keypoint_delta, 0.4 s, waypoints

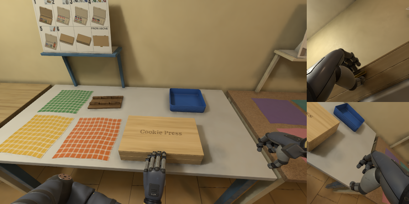R 379 421 236, 0 100 -1, 3 1 100, 27, tips 15 18 124, 15 76 125, 6 44 75, -10 40 66, -22 39 59. L 34 506 275, 16 23 96, -1 97 -23, 27, tips 15 -26 124, 21 -72 124, 4 -64 124, -13 -67 122, -28 -68 109. Base. Head 1 38. Camera 574, 0 62 79, 100 0 0

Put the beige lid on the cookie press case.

R500500500500500505499500496t500500500i500499500m500500500r500500500l500500500 L499499487500495501500504498t500500500i499505501m499497501r500500500l500499500 B500500500
